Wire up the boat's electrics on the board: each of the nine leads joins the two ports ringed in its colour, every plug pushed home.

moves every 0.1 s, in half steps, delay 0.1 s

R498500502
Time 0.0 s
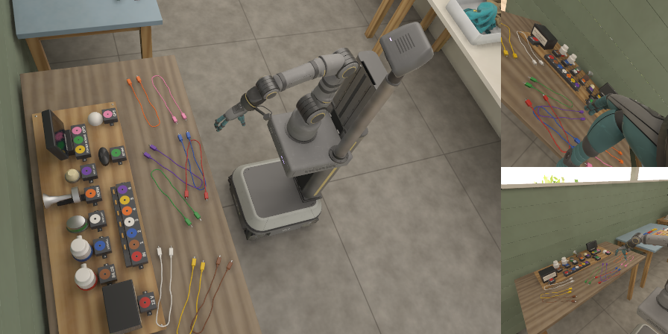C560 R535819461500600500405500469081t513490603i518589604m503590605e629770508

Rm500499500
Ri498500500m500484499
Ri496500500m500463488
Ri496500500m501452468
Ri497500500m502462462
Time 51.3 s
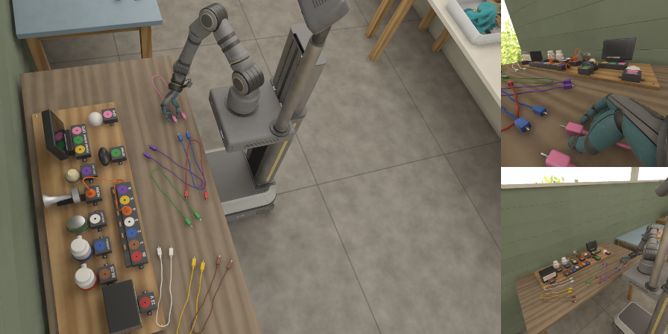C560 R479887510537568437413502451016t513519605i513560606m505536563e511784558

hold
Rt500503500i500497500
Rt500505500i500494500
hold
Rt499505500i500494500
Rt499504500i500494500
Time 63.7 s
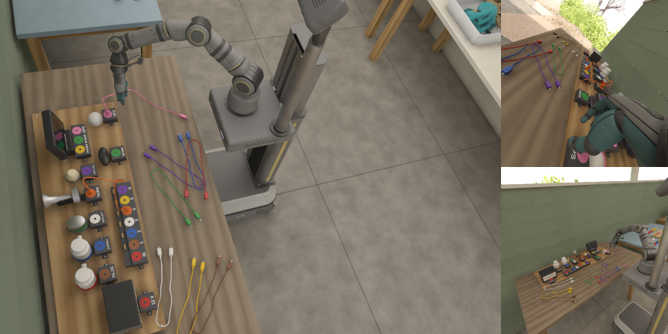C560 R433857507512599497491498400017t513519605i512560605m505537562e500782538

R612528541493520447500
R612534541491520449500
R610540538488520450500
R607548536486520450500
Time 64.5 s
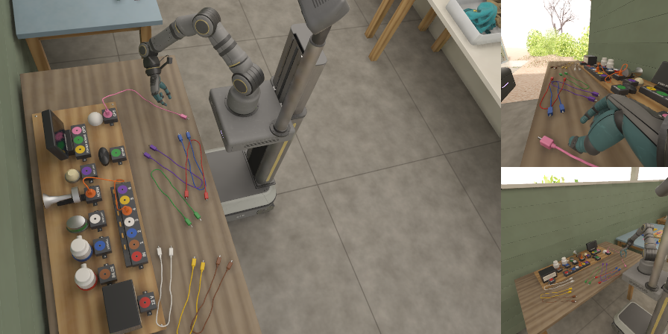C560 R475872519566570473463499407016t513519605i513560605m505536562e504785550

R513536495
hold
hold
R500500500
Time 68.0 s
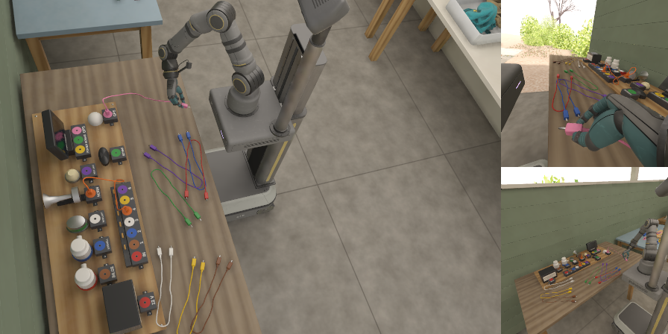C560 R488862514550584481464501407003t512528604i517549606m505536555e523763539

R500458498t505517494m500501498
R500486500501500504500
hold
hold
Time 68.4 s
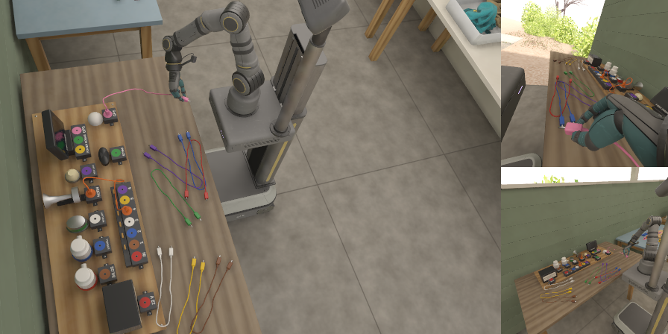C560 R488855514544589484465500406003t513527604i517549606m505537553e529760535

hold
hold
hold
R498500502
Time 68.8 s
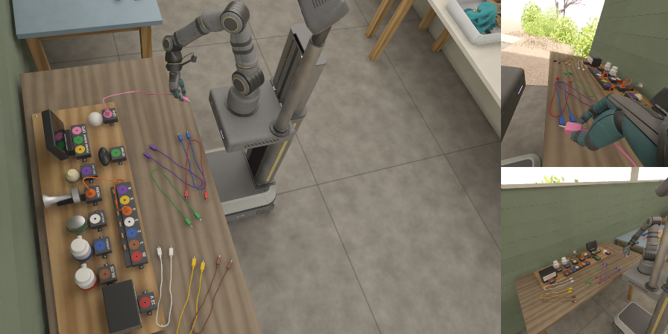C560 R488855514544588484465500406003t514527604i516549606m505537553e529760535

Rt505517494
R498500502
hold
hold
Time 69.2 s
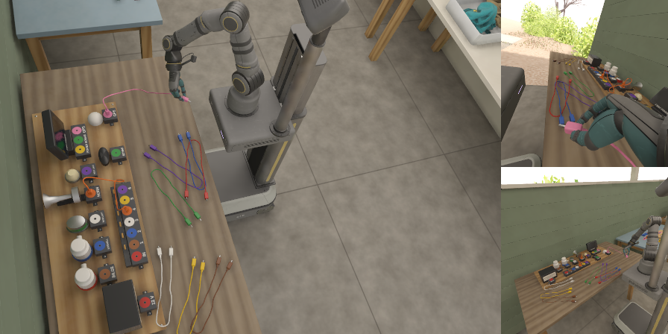C560 R488855514544588484465500406004t516527605i516549606m505537553e528760535

hold
hold
hold
B505500500
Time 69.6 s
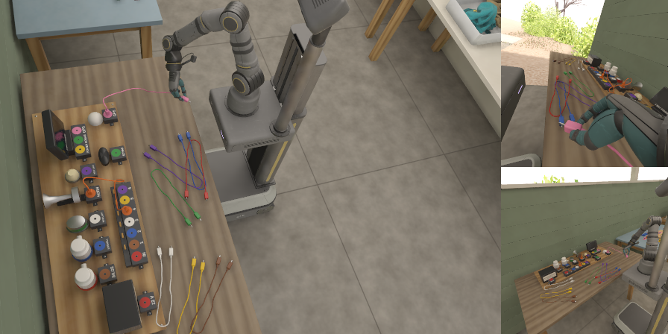C560 R488855514544588484465500406004t517527605i516549606m505537553e528760535

B517501500
B531501500
B540501500
B537501500
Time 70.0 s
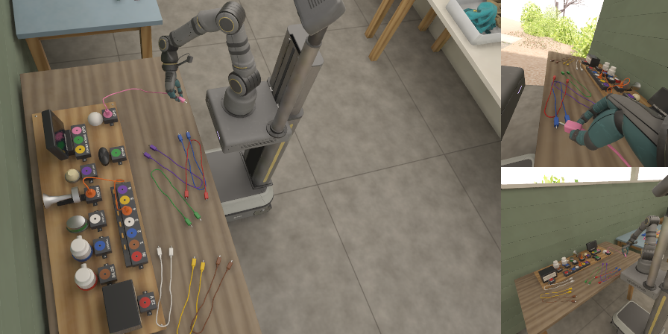C560 R482855512543589483464500407004t517527605i516549606m505537553e522760533

B524501500
hold
hold
hold
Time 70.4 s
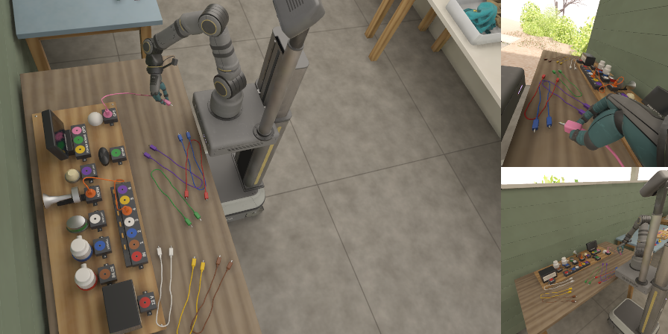C560 R471855508544588484465500406004t517527605i516549606m505537553e512760529

hold
R496500499
hold
hold
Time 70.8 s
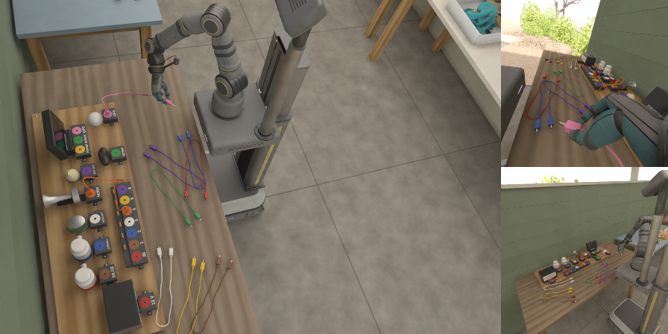C560 R472855508544588484465500406004t517527605i516549606m505537553e512760529

R481492494502500502500
R458482485503500507500
R430470472506498520500
R412460464512496531500
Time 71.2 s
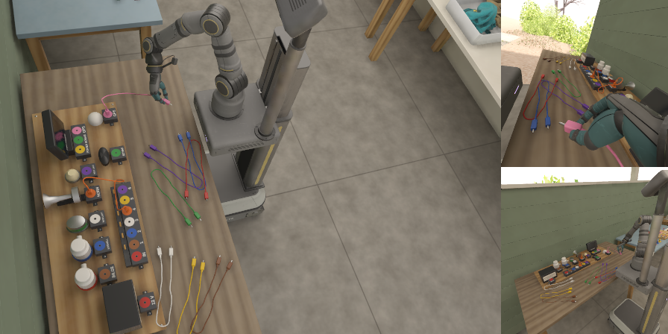C560 R468854507542589484465500407004t517527605i516549606m505537553e512760529

R402456460514494540500
R399454457513494542500
R399458457513494542500
R396462459513494542500
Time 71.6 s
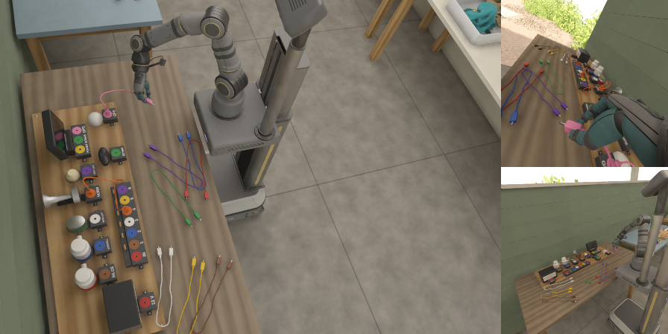C560 R451846501522597493468500405004t517527605i516549606m505537553e512759525

R394470459513494544500
R392476458513494544500t500518494
R392486458513494544500
R392494458511496543500
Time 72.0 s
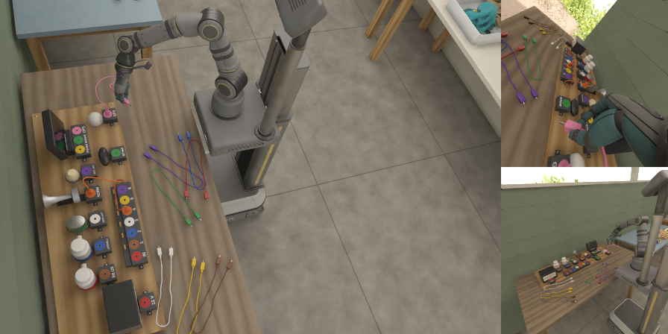C560 R428840492492600503472500404004t517527605i516549606m505537553e506761523

R392504458511496543500
R392514458511494543500
R394528460511494545500
R400544462511494545500
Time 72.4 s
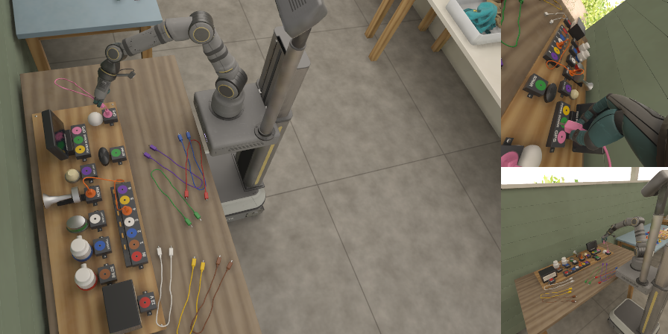C560 R410840485469595508475500403004t516527605i516549606m505537553e499765522

R413566469511494545500
R428586474511494543500
R451600481508496539500
R468600489507496532500
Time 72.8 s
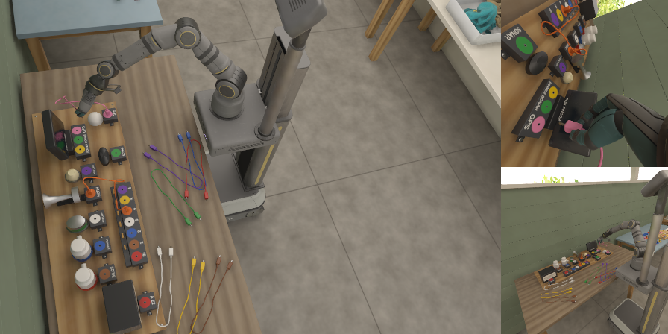C560 R392850479444582512479500402004t516527605i516549606m505537553e487775524

R483582494504498521500
R490558498
R496530499
R498512500
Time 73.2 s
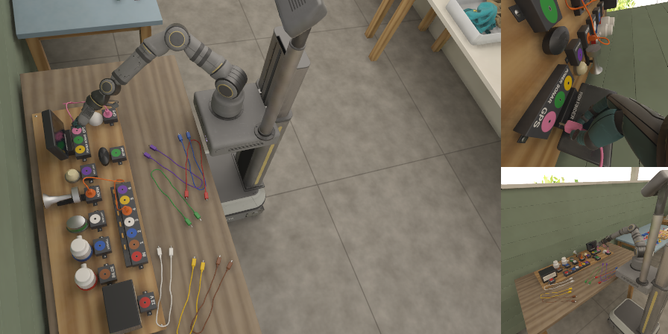C560 R387866477432572514480500402004t516527605i516549606m505537553e479790532

hold
hold
hold
hold
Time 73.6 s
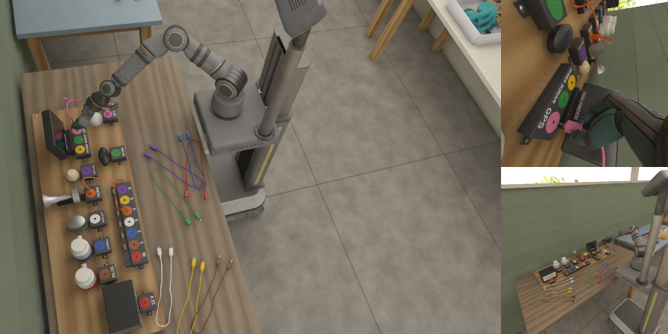C560 R387867477432572514480500402004t516527605i516549606m505537553e479791532

hold
R502500500
hold
hold
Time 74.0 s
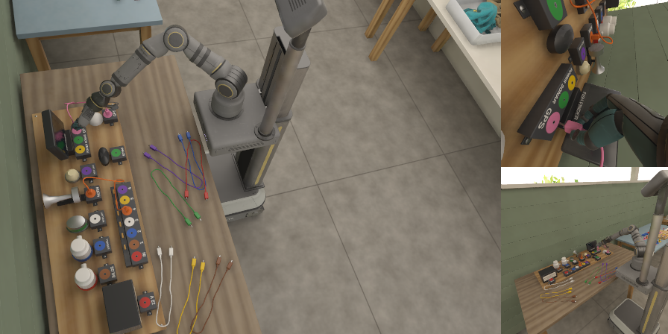C560 R387867477432572513480500402004t516527605i516549606m505537553e479791532

hold
hold
R500502502
R498506502
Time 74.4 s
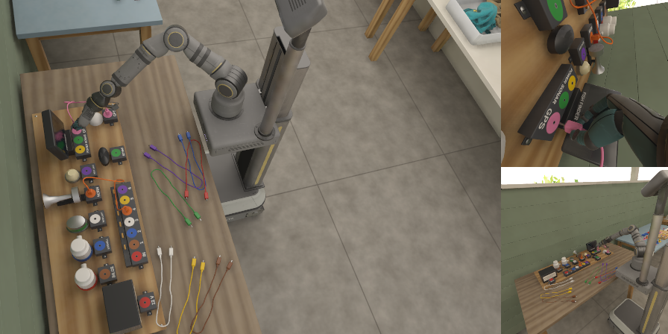C560 R387867477432572513481500402004t516527605i516549606m505537553e479791532

R498510502
R498512500
R500512500
R500512500
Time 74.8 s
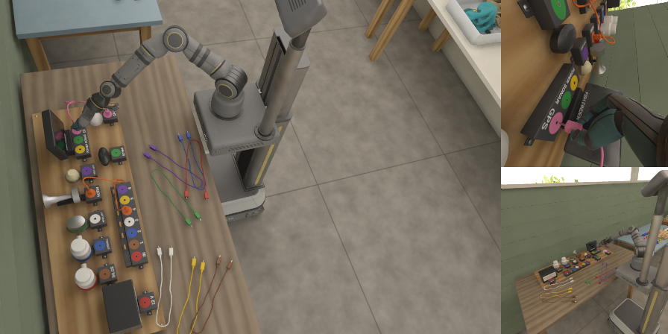C560 R387869477432572513480500402004t516527605i516549606m505537553e478793533

R500512502
R498510502497500487500
R496504501494500472500
R494500501492500461500
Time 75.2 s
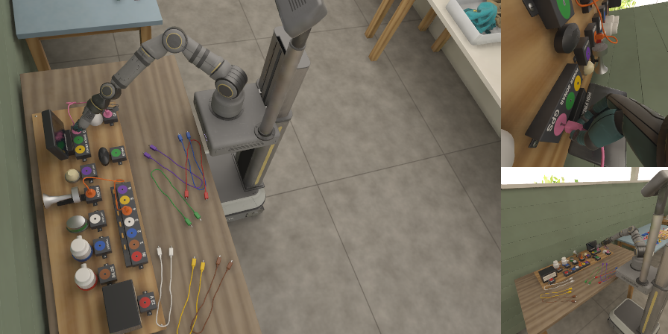C560 R387871477435575513480500402003t515527605i516549606m505537553e477792530

R494500501493500458500
R495500503491500455500
R495500503491500455500t504517494
R495502503491500455500
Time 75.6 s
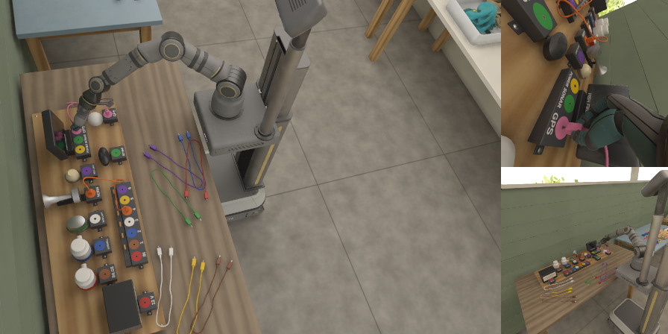C560 R386871477454588509481500402003t514527605i516549606m505537553e476792521

R496504501493500458500
R498504502496500471500
Rt499518494i500482493
R502502500499500496500
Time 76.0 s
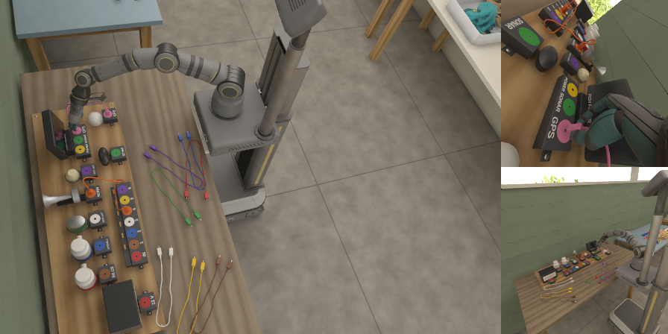C560 R386872477478597504481500402004t516527605i516549606m505537553e472800515

hold
hold
hold
hold
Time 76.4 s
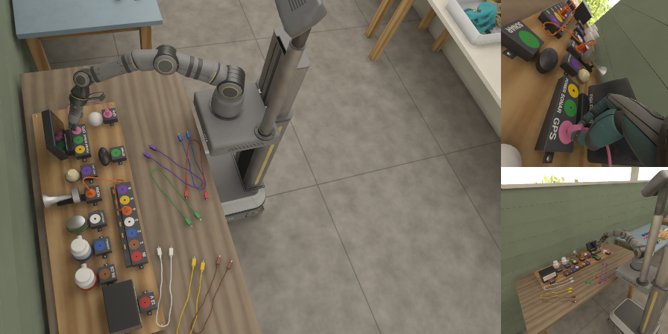C560 R386872477479598504481500402003t513527605i513549606m505537552e471801515

hold
hold
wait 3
R502504502498500500500t502522491i504478490
R503510503496500501500t503530486i506470484
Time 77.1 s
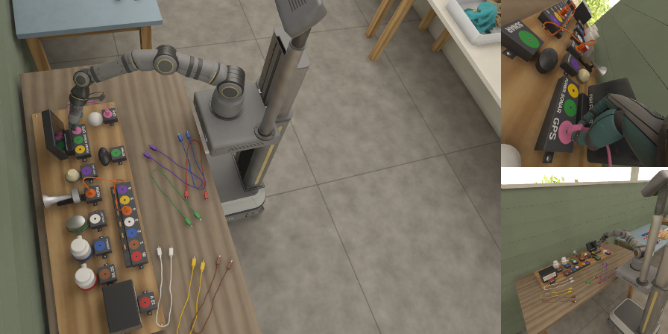C560 R386872477479598504481500402003t513527605i513549606m505537552e471802515

R505514505491500502500t503531485i506469483
R505516505489500502500i506469482
R506518501496500499500
R504520499502500498500
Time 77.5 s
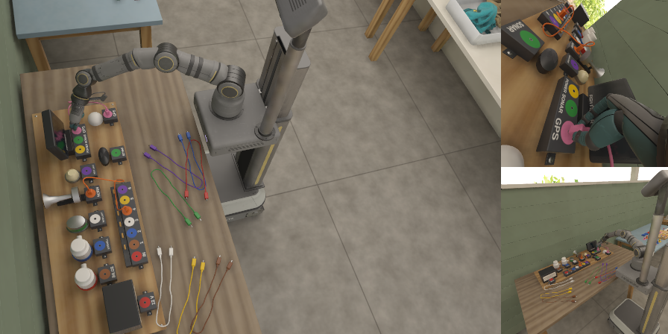C560 R387873478478597499480494402002t511528604i514549606m505537552e471801517

R502522500498498500500
R499522506492498500500t507531485i506469482
R497516505496500499500
R496516501507500497500
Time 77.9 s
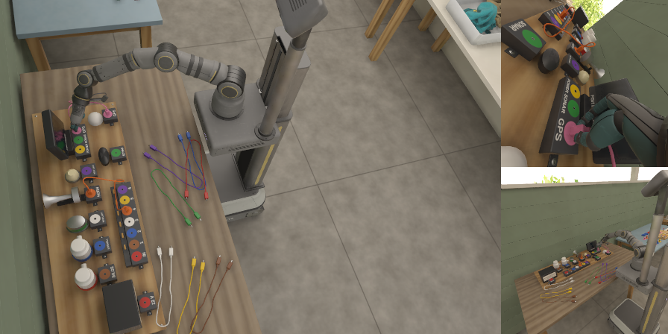C560 R387875477477597496481492402002t508528604i514548605m505537552e471802518

R498516500511500496500
R502516498509500496500
R500510500
R498504502
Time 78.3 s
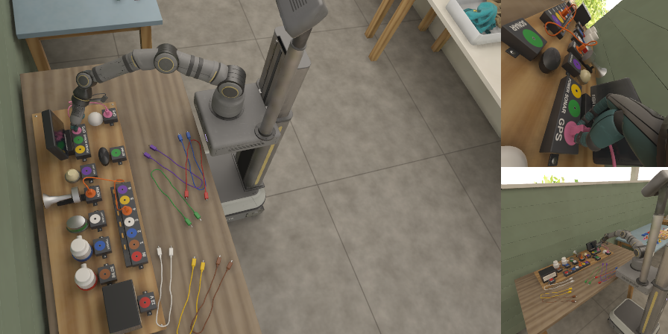C560 R387875477478598501481497402002t508528604i514548605m505537552e471802517

R498502502
hold
R500504502500500500500
hold
hold
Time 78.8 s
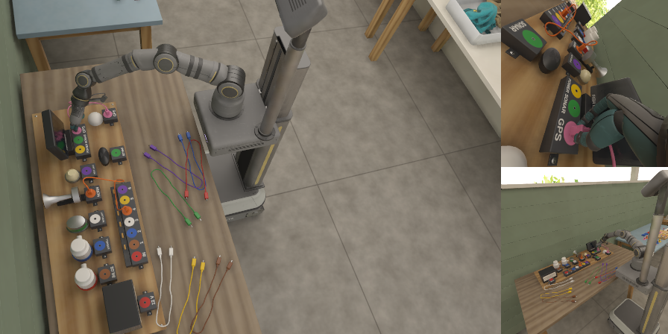C560 R387875477479598501481497402002t508528604i514548605m505537553e471802516

R500500502i506470483
R500496502t507523490i504478489m500500502
R502490500t505506497i500496497m500499506
R506478501502500498500t505493500i499509500m500498506
R512442503501504494500t504491500i499511500m500500508
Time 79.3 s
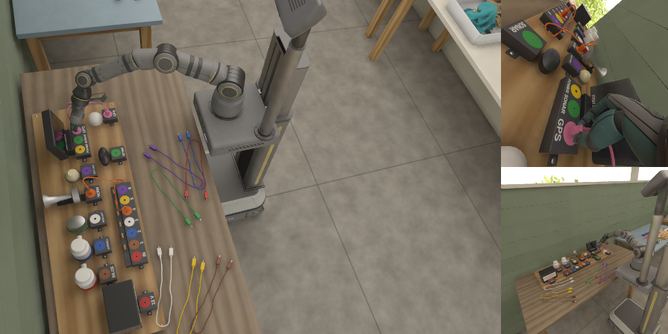C560 R387873477479598501481497402004t511527604i513551605m506536557e472800516

R518410502501508488500t503491501i499511500m500500506
R520398500498514479500i500506500m500501504
R518402502496518472500t500498500i500502500
R516406501493522468500i500499500
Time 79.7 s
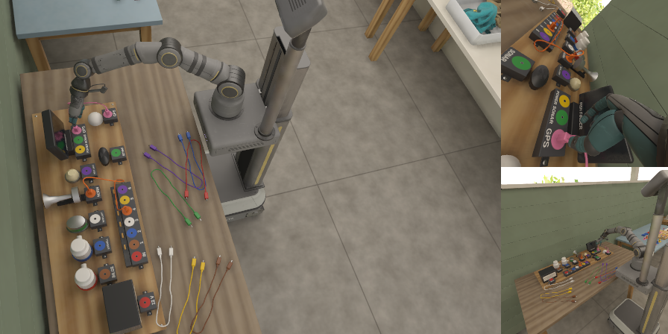C560 R391859478488599502475499403018t513518605i513560605m506536563e474793516

R516414503492520470500t499501500
R512442503495514478500
R506474501t500501500
hold
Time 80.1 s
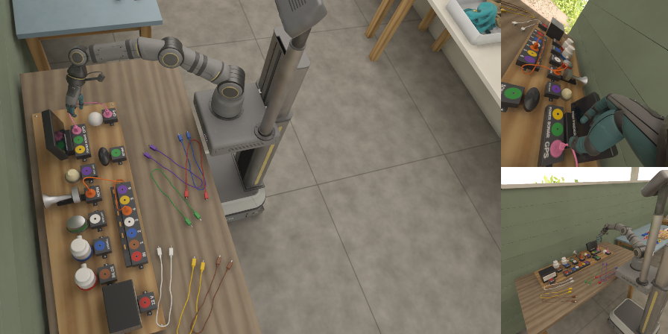C560 R394845478504600499464500407017t513519605i513560605m506537563e476791514

hold
hold
B500503500
B500511500
B500522500
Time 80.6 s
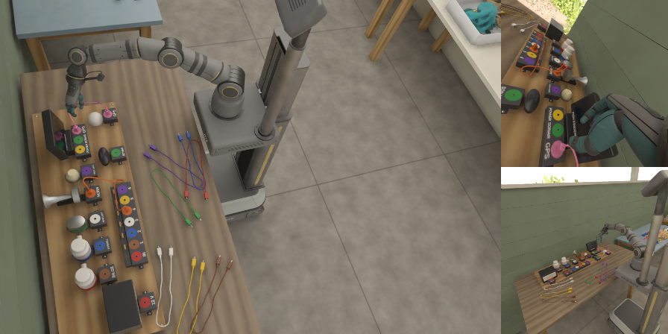C560 R394845478505600498464500407016t513520604i513559605m506537563e475791514

B500534500
B500544499
B500553499
B499559499
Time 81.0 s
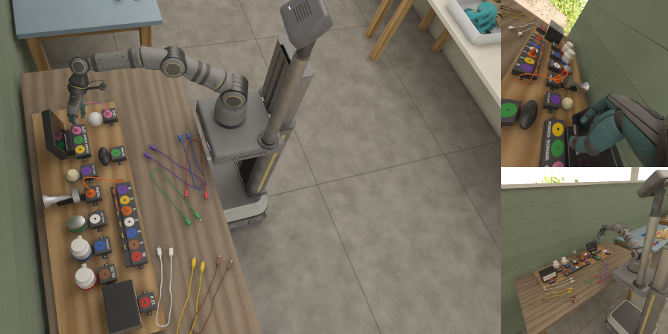C560 R399845463505600498464500407016t513520604i513559605m506537563e482791495

B499563500
B500565500
B500565499
B500563499
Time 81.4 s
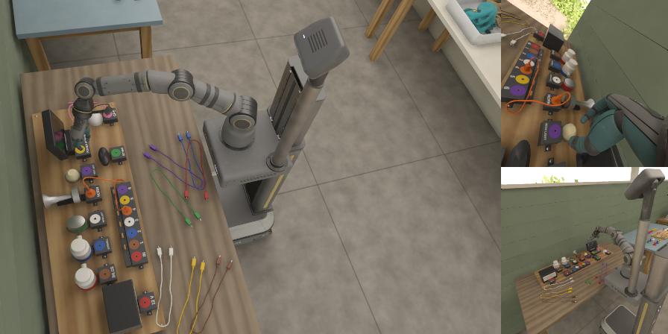C560 R407845440505600498464500407016t513520604i513559605m506537563e489791475

R500498502 B499558499
B499552500
B500543500
B500533500
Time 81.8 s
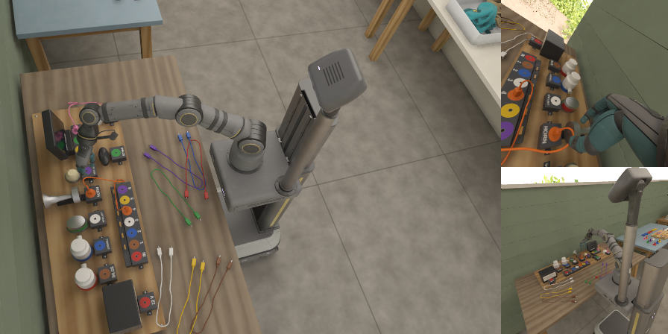C560 R415845416505600499463501407016t513520604i513559605m506537563e497791451

B500522499
B500510500
hold
hold
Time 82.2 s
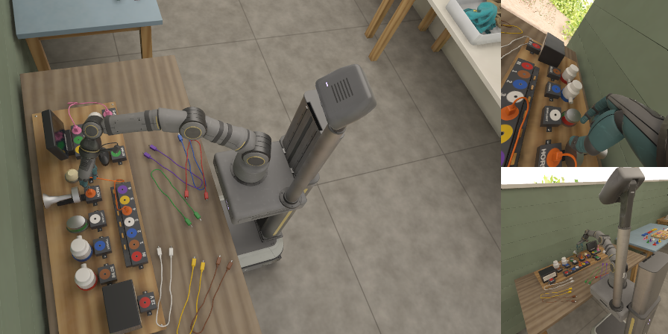C560 R419845406505600499463501407016t513520604i513559605m506537563e500791442

hold
hold
hold
hold
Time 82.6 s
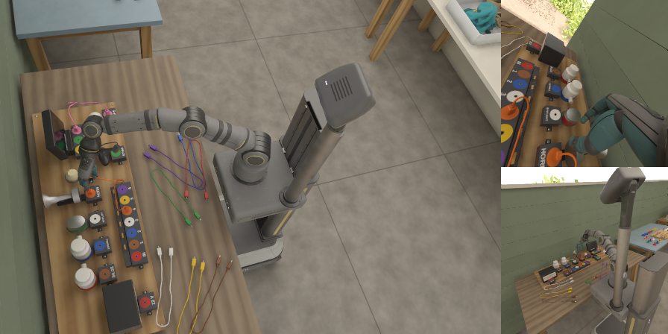C560 R418845406505600498463500407016t513520604i513559605m506537563e500791442

R520504500497504495500
R545512501494508489500
R577520502492514480500
R597526504489518475500
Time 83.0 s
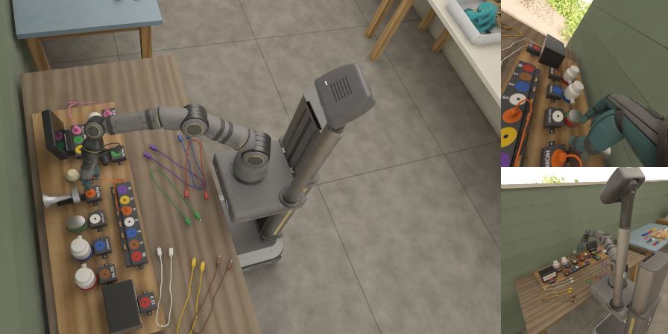C560 R424846406509599496460500408016t513520604i513559605m506537563e504784444

R612530503485522472500
R616532504484522472500
R618532503484522470500
R618532503484520470500
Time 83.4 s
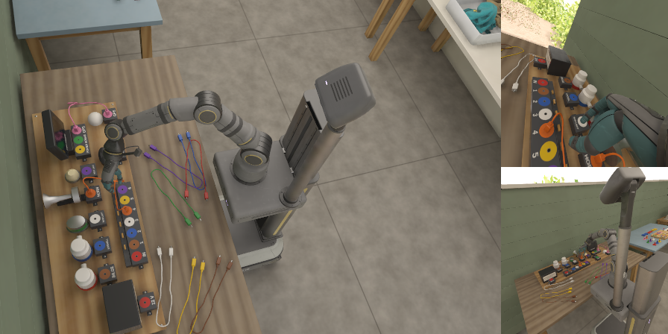C560 R442851406522596486449499414016t513520604i513559605m506537563e512775448

R618534503482520472500
R616534504479520473500
R616536504479522473500
R616538502479520473500
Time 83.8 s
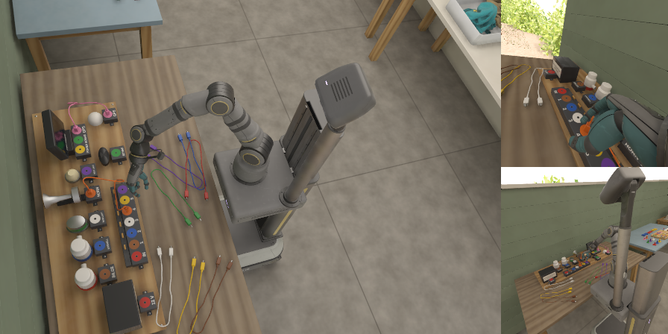C560 R466858406537588469437499423016t513520604i513559605m506537563e523767453

R615544500479520475500
R607552496476520477500
R590562491478520479500
R570572486479518481500
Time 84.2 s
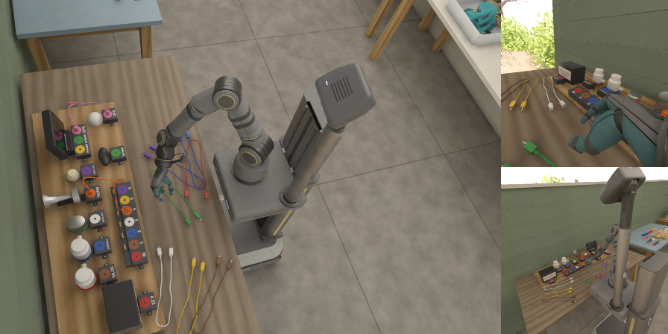C560 R485865406544577454428500431016t513520604i513559605m506537563e525766457

R546568485486512487500
R526558485
R510534490
hold
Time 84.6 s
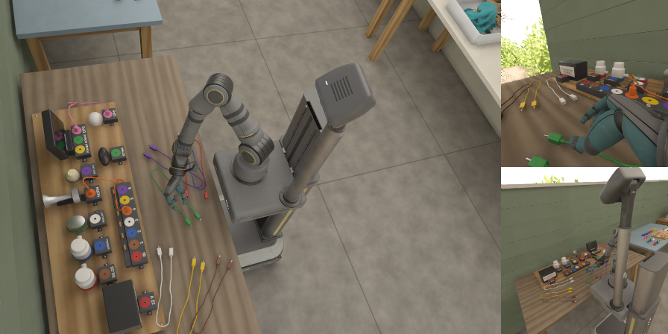C560 R496876403546568443422500438016t513520604i513559605m506537563e518775466

R500502500
hold
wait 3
R496500499
hold
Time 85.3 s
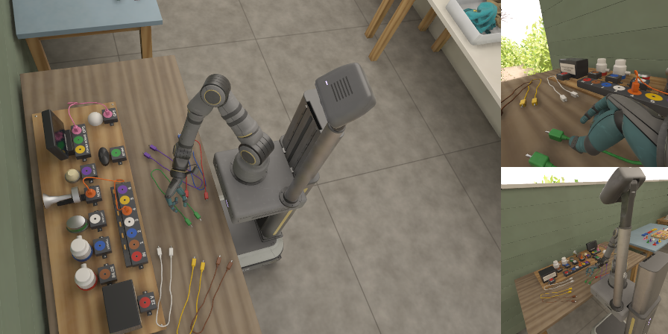C560 R496878402546568443422500437016t513520604i513559605m506537563e517776466

hold
hold
R511508488500500498500
R522520474500498498500
R531532462503496497500
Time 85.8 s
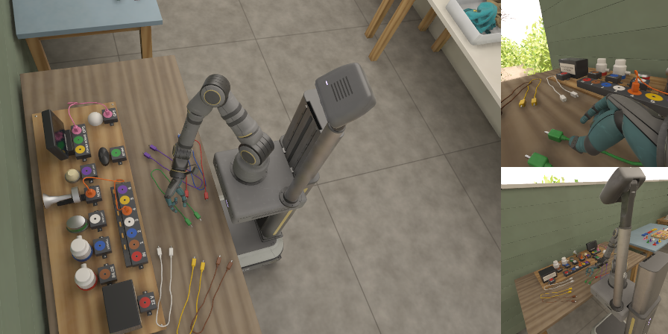C560 R496879401546568443422500437016t513520604i513559605m506537563e516777466

R533538460
R528534467
R519524479500498500500
R508512491
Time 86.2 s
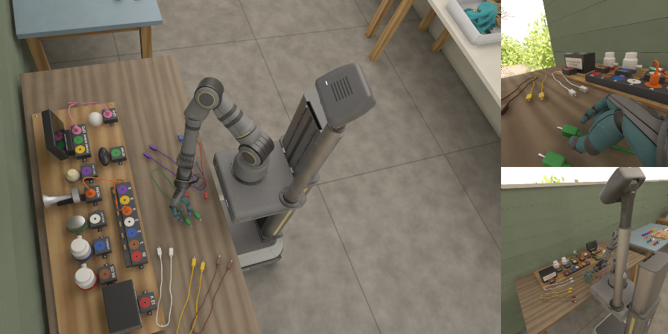C560 R502885395548568445423502436016t513520604i513559605m506537563e511783467

hold
hold
hold
R498500500t500504500i500495500
hold
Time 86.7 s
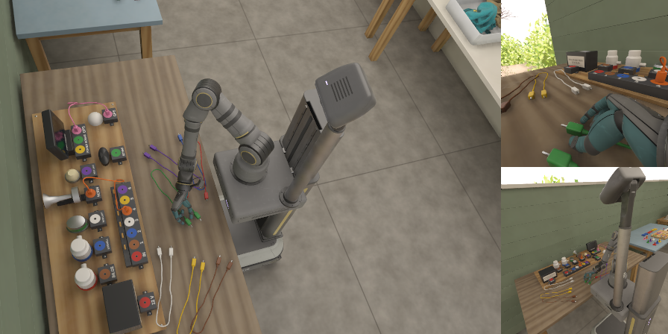C560 R503887394548568445424502435016t513520604i513559605m506537563e510785468

Rt500504500i500495500
Rt500504500i500495500
Rt500504500i501495500
Ri501495500
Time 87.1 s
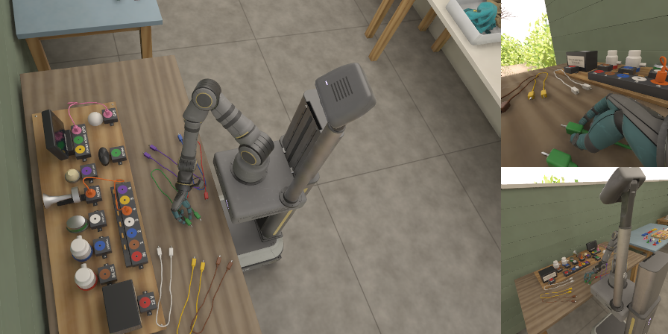C560 R503887393548568445424502435008t513525604i513553605m506537563e510785468

Rt500504500i501495500
Rt500502499i500497499m500500499
Rt501509497i501491497m500500498
Rt501515495i502486494m500500497
